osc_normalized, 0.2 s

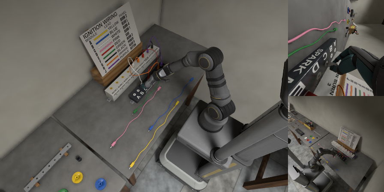R 538 21 921, 70 2 -72, -1 100 2, 1, tips 12 30 104, 13 49 105, 5 37 53. Base. Camera 136 560 1873, 31 -43 -85, -81 -59 1

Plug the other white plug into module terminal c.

[-0.001, 0.001, -0.016, 0.000, 0.000, 0.000, 1.00, 0.000, 0.000, 0.000, 0.000, 0.000, 0.000, 0.000, 0.000, 0.000, 0.000, 0.000, 0.000]
